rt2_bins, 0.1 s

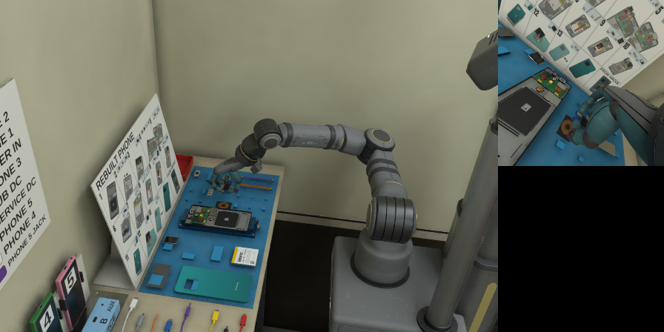R 489 -130 55, 0 12 -99, 100 -6 0, 8, tips 15 24 91, 15 52 92, 6 37 55. Base. Camera 265 979 928, 12 -81 -57, -99 -16 3

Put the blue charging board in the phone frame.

0 118 143 126 128 128 128 255 128 128 128 128 128 128 128 128 128 128 128 128
